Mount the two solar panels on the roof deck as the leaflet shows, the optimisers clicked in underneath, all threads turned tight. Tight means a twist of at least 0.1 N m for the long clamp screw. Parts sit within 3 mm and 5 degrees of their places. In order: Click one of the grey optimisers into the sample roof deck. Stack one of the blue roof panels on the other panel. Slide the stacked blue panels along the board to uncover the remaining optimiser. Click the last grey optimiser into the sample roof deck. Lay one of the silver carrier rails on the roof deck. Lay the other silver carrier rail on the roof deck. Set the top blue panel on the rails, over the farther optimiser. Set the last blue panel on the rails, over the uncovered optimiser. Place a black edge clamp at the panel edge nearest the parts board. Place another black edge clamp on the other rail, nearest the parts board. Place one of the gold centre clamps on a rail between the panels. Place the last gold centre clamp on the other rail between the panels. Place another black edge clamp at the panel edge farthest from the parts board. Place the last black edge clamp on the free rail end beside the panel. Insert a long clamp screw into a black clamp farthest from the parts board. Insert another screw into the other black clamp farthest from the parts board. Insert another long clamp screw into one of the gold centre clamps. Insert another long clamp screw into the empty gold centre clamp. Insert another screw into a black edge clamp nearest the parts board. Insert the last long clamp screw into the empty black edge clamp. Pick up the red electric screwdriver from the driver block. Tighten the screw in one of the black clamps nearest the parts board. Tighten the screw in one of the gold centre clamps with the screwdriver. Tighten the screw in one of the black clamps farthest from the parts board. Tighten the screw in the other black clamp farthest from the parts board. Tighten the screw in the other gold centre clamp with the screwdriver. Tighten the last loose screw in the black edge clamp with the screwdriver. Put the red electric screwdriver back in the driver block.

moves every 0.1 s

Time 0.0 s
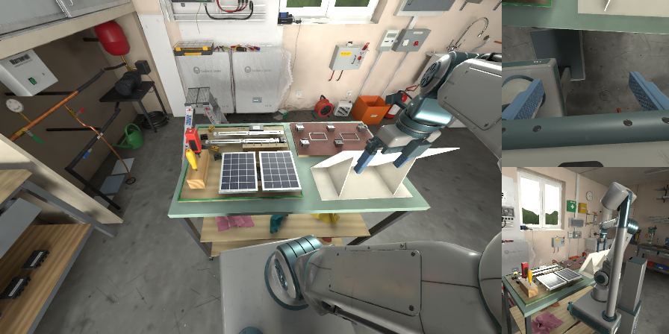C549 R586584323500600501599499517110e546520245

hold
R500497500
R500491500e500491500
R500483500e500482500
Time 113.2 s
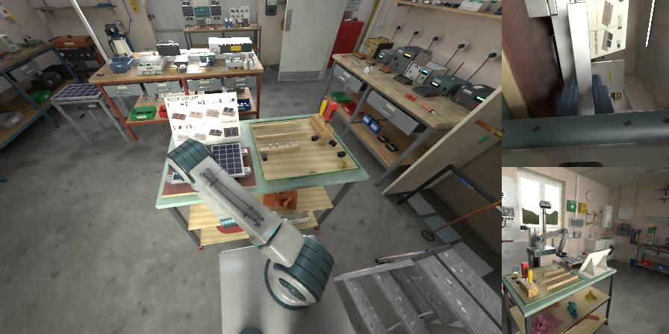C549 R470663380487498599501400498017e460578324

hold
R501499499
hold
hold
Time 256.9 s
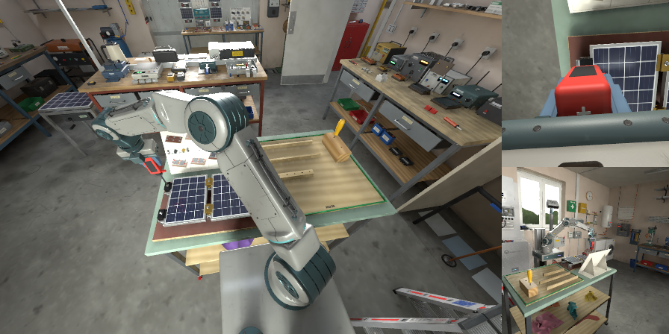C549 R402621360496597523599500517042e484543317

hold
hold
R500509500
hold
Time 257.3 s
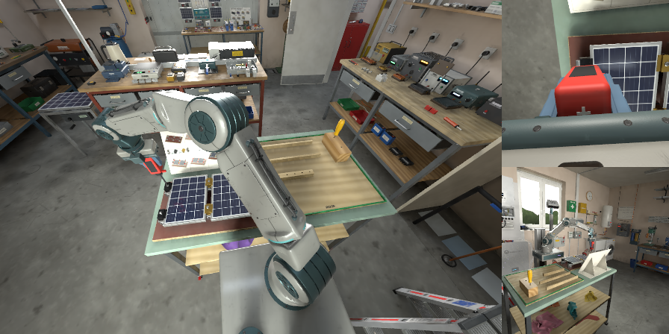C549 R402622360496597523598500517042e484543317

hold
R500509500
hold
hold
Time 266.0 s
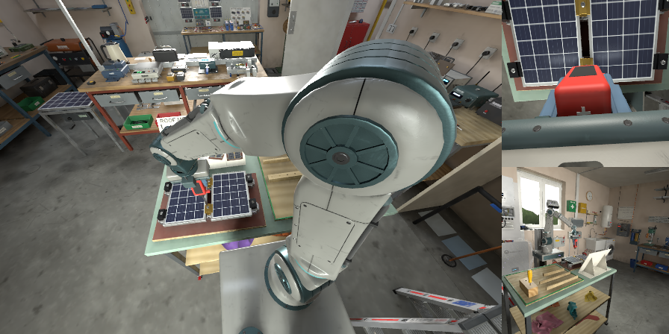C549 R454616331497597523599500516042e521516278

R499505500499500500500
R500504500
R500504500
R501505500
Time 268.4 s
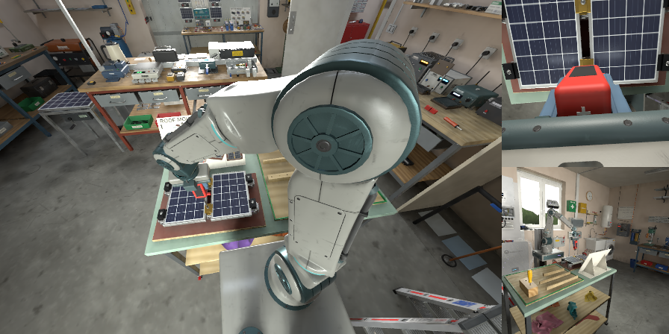C549 R453621332497597523599499516042e519517282

R500507500
hold
hold
hold
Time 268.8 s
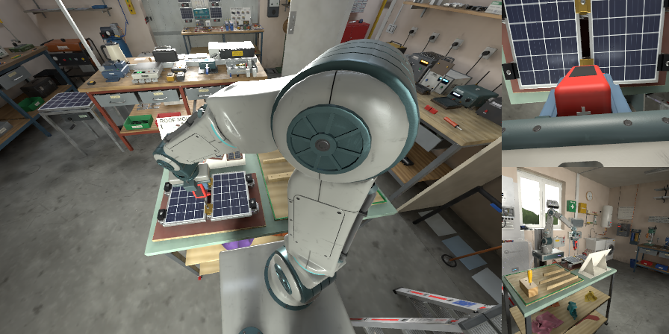C549 R453621332497597523599499516042e519517282

hold
R500507500
hold
hold
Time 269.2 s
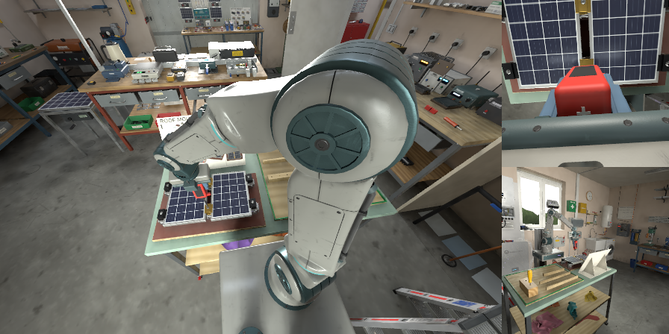C549 R453622332497597522598499518042e519517282

hold
R500507499
hold
hold
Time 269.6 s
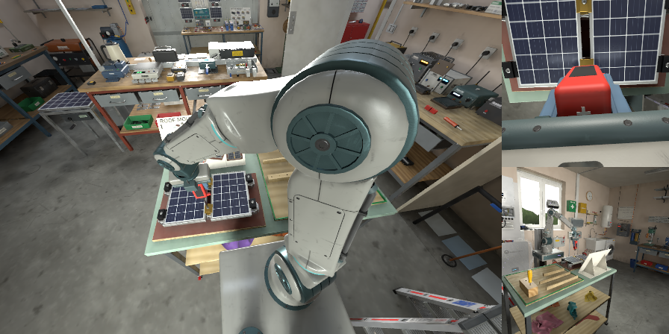C549 R453622332496597522598499518042e519517282

hold
R501504500499499501500
R500500500499497501500
R500493500
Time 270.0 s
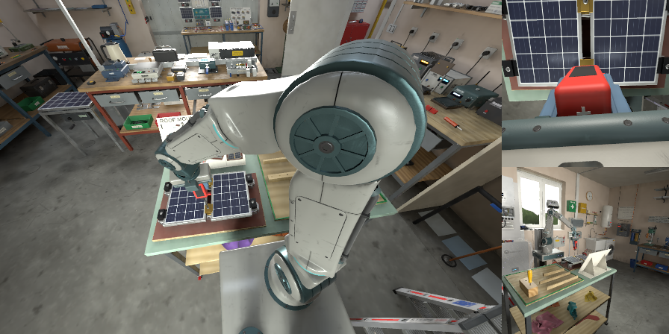C549 R453621332496597522598500520042e520517281

R501485500500497500500
R511484501500489500500
R523490503500479500500
R532496505500471501500
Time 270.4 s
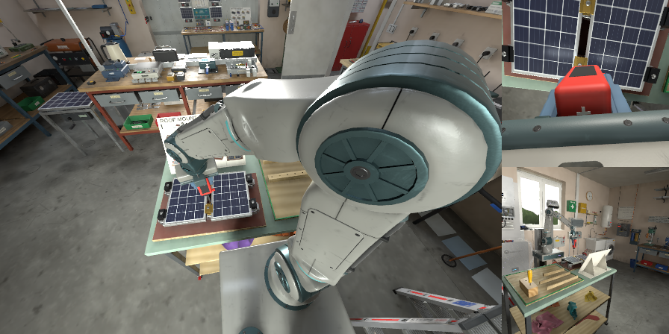C549 R460617333491597520591500541042e524516274

R536498505500466500500
R538498505500463500500
R540499505500462500500e517499488
R542499505500461500500e520500496
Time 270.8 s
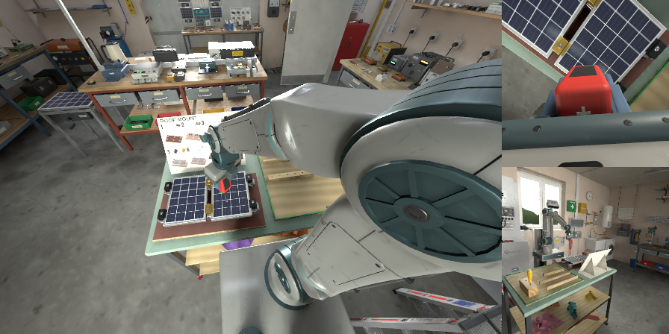C549 R476616335481597513558500582042e530515266

R544499505500459500500e519500499
R544499506500459500500
R541499505501462500500
R536499504501467500500
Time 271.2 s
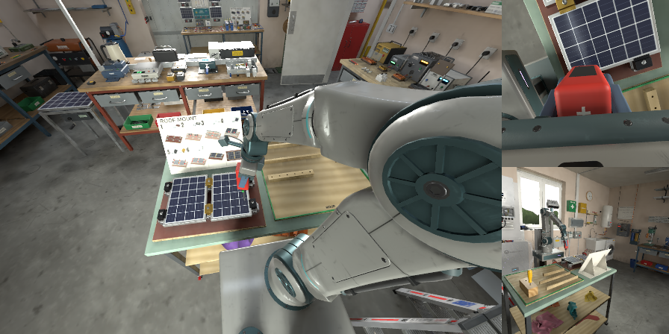C549 R494616337477597501504500600042e536515265

R527499503500475499500
R518499502500484499500
R509499502500492499500
hold
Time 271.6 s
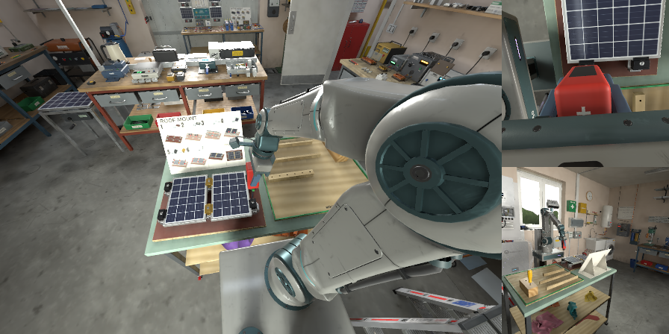C549 R500616338478597496484500599042e536515267

hold
hold
R500500499
R501502499500500501500
R501504499
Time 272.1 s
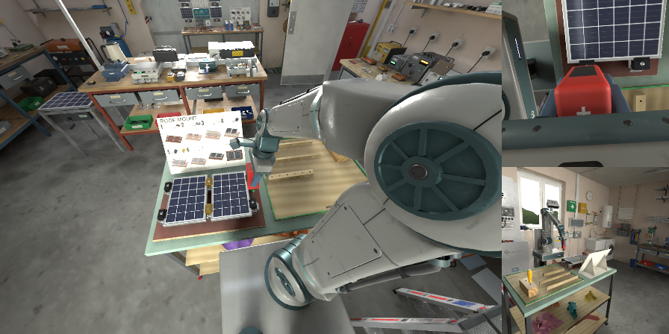C549 R500617338477597496484500599042e536515267

R502505500
R501505500
R501504500
R500504500
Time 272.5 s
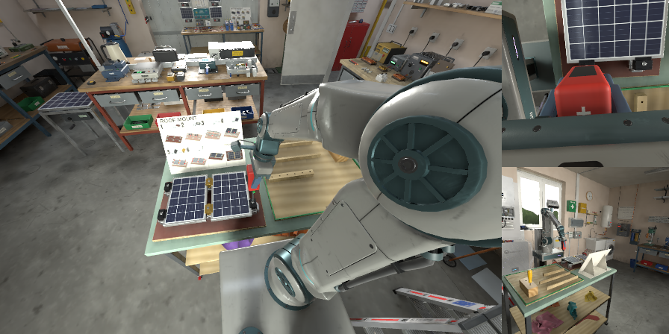C549 R501619338477597496484500599042e535515268

R500505500
R500505500
R501505500
R500505500
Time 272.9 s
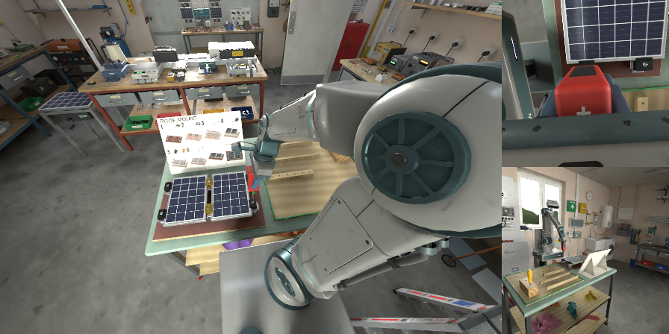C549 R501621338477597496484500599042e535515270

hold
R500506500
hold
hold
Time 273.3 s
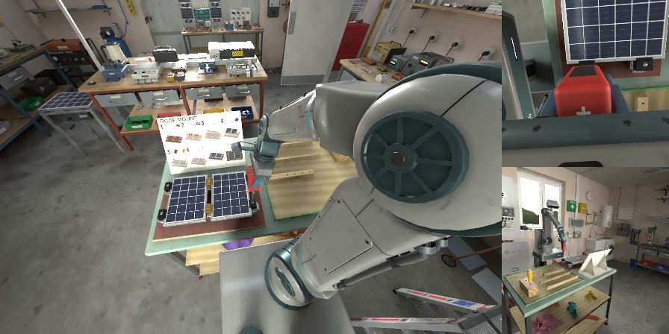C549 R501621338477597496484500599042e534515270

hold
R500506500
hold
hold
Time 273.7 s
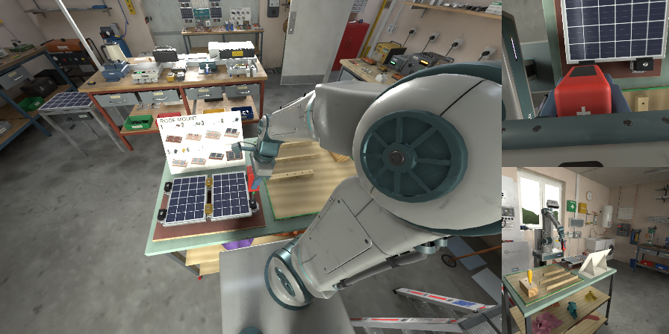C549 R501621338477597496484500599042e534515270

R500506500
hold
hold
hold
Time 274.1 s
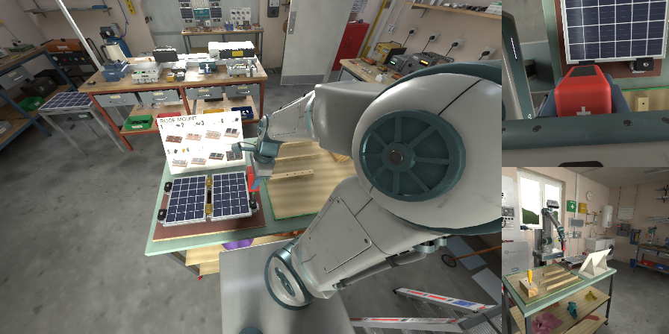C549 R501621338477597496484500599042e534515270

hold
hold
R500505500
R500505500
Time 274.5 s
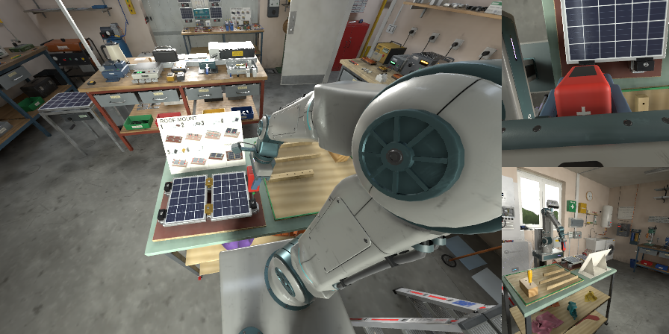C549 R501621338477597496484500599042e534515270

hold
R500505500
hold
R500505500
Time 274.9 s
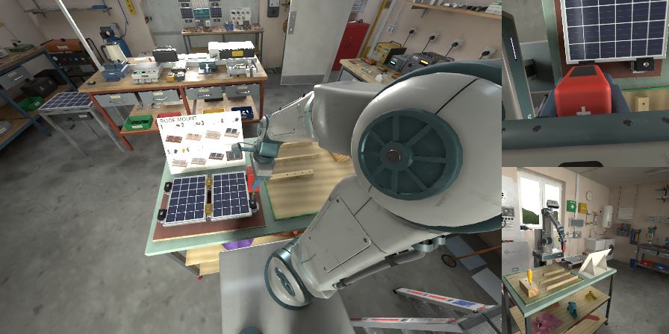C549 R501622338477597496484500599042e534515270

hold
R500505500
hold
R500505500
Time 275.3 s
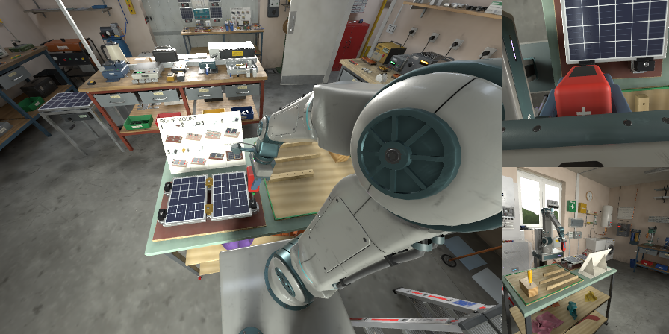C549 R501622338477597496484500599042e534515270

hold
R500505500
hold
R500506500
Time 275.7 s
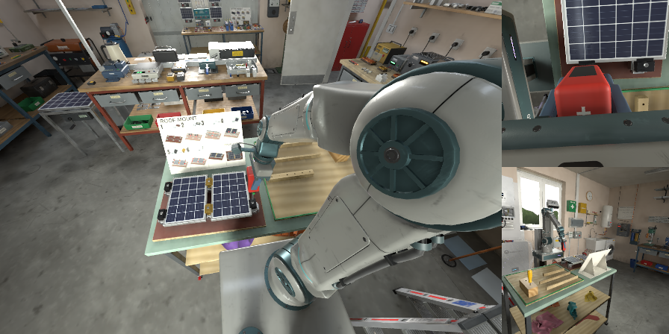C549 R501622338477597496483500599042e534515270

hold
hold
hold
hold
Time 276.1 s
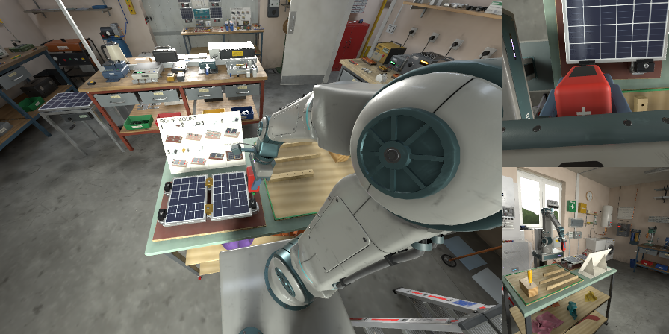C549 R501622338477597496482500598042e534515270

hold
R500507500
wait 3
R500504500500499499500
R500499500500497499500
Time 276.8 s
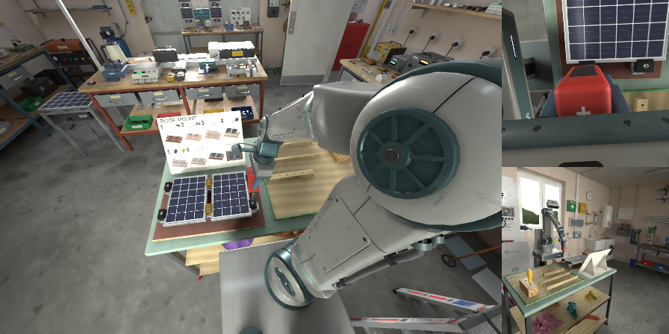C549 R501622338477597496481500598042e534515270

R500490500500497499500
R503481502500499499500
R516484511500505500500
R530493522500511501500
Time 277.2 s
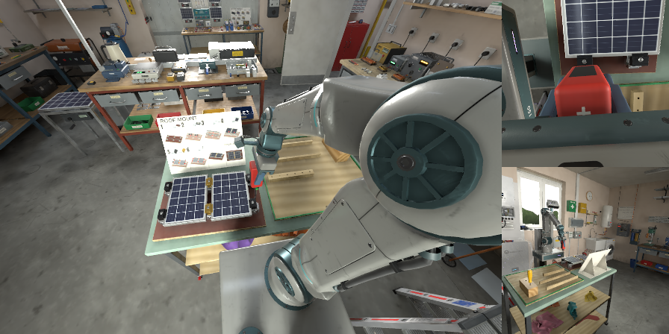C549 R505616341478597496484500599042e535515269

R543499532500516501500
R551501537501519500500
R555501539501520500500
R556502540501520500500
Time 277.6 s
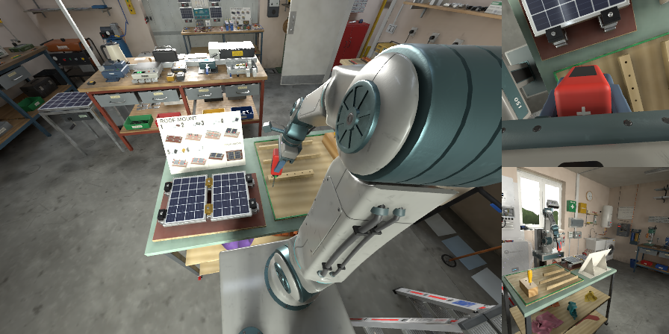C549 R527617356476597503511500599042e532516277

R556502540500520500500
R556502540500520500500
R556501540501520499500
R556501540501520499500
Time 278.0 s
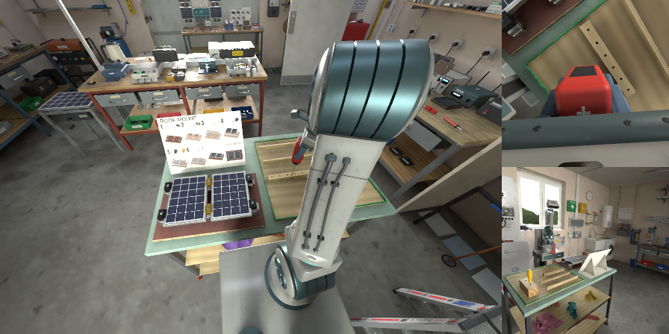C549 R551618373479597510540499592042e530519295

R556501540501520500500e501517548
R556502540501520500500
R555502540501520500500
R556501540501521500500
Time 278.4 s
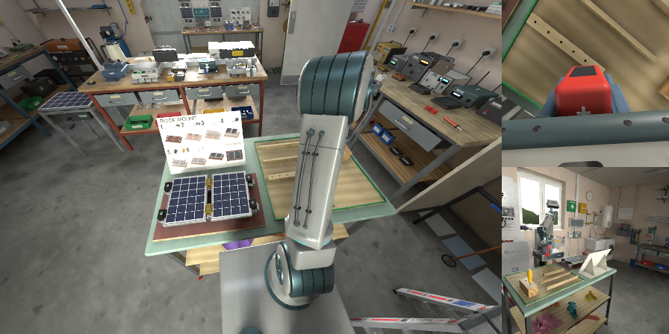C549 R574619390482597516565499576042e533527315

R557501540501521499500
R556501540501520499500
R556501539501520499500e525535539
R556501539501520500500e529540537
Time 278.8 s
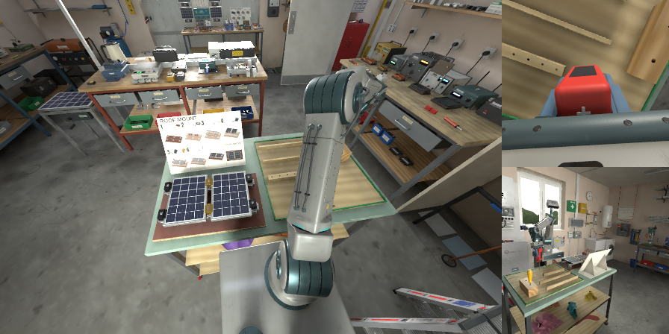C549 R598620407488597521584498554042e542540333

R556501540501520500500
R556501539501520499500
R551501536502519499500
R545501532502517499500
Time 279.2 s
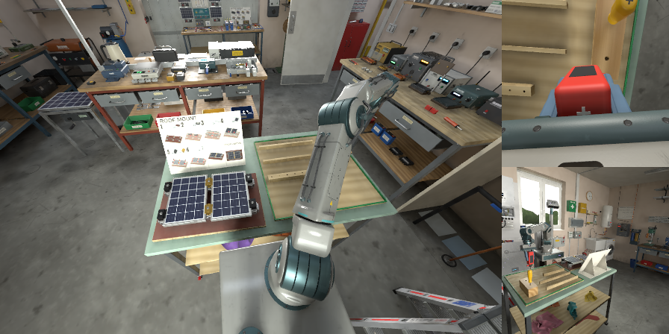C549 R621621422495597524596498529042e559560345

R534500525501513500500
R524500518501509500500
R512499510
R503498503
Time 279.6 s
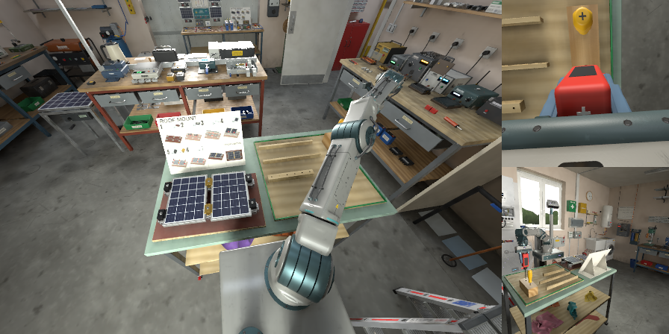C549 R630621428498597525598497518042e575577346

hold
hold
R500499500500501500500
hold
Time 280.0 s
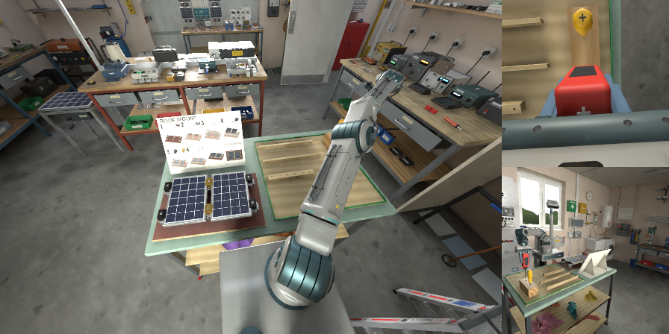C549 R630621429498597526598497517042e575577346

R500500499
R500505499499499501500
R500509500
R501512501499500501500
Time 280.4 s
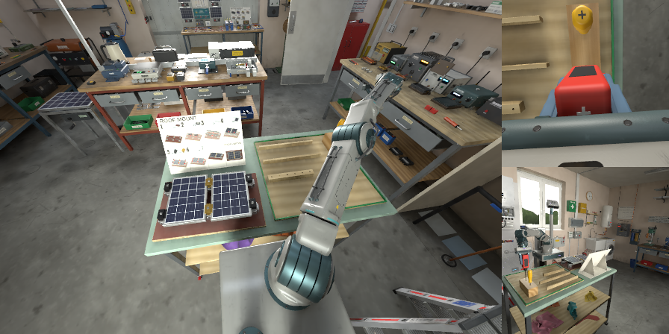C549 R630624429497597525598499518042e577579347

R500512501
R500516501499500500500
R500519501
R501520501499500501500
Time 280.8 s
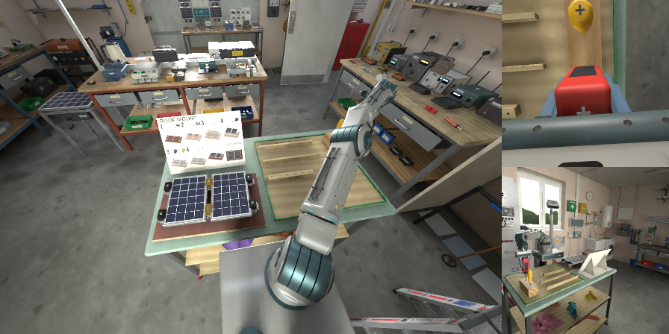C549 R630632429497597523598499518042e577582348

R500518500
R501517500
R500514501499500500500
R500511500
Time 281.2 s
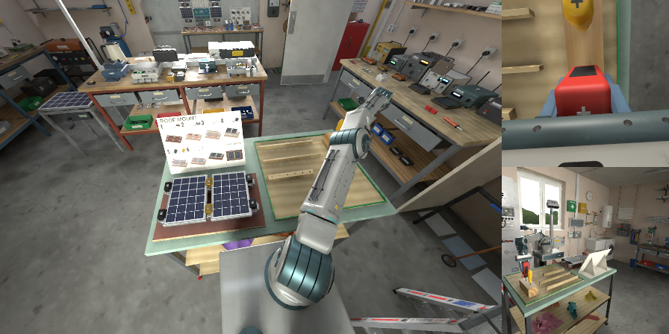C549 R631639430496598522598500518042e578586349

R500507499
hold
R499499500
hold
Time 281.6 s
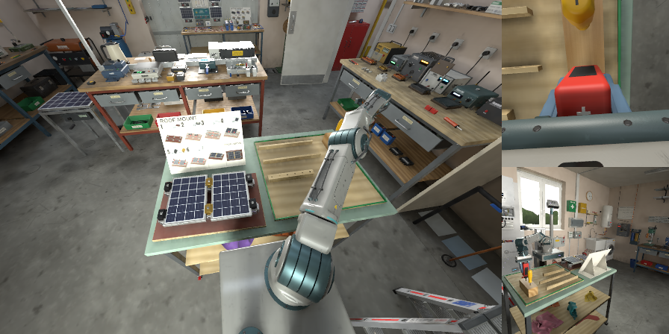C549 R630640430496598522598500518042e577586349

hold
hold
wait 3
R500500500500500500522
hold
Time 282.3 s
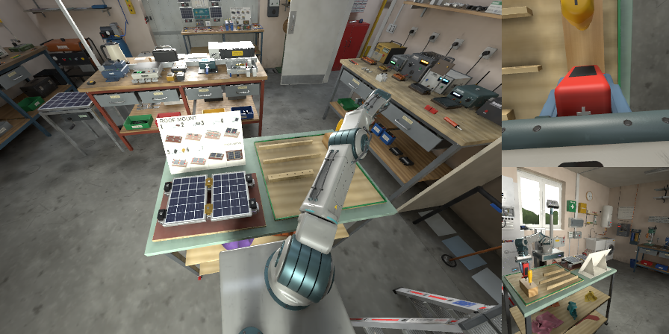C549 R630640430496598522598500518047e577586349

hold
hold
R500498497
R502494489
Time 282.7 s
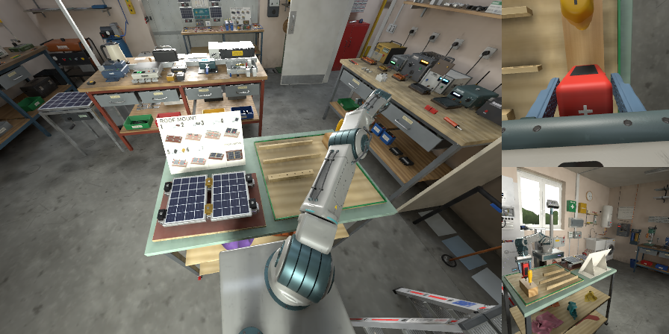C549 R631640430496598522598500518064e577586349

R503488481
R503483472
R500480466
R495478462500500500500
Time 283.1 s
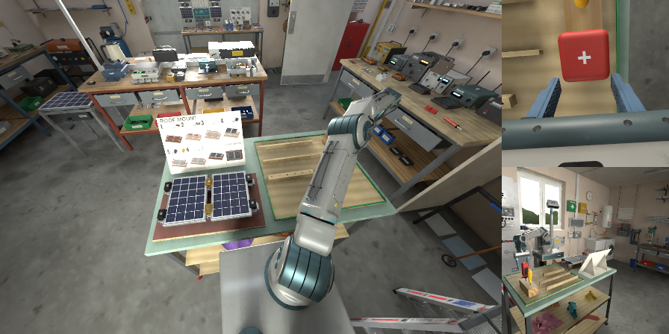C549 R632634419496597522598500518064e570570346

R489478460
R486479460
R485482464e476465483
R488486473
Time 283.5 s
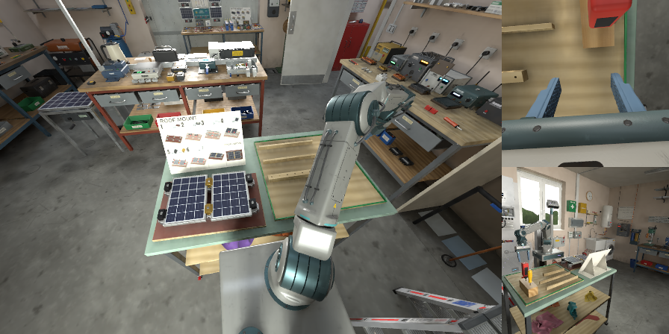C549 R626625403496597522598500518064e559551339

R492491482
R497496491
hold
hold
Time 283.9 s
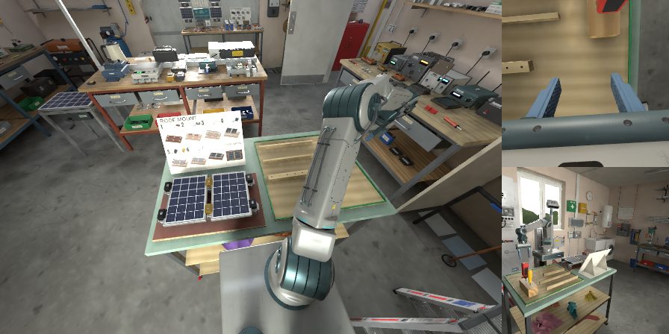C549 R624623398496597522598500518064e556547336

hold
hold
hold
hold
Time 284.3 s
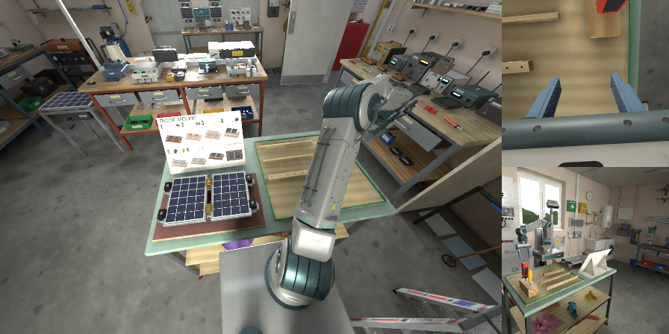C549 R624623398496597522598500518064e556547336

hold
hold
hold
hold
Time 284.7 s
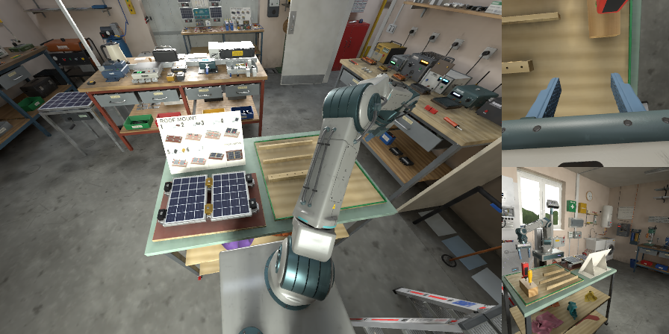C549 R624623398496598522598500518064e556547336

done
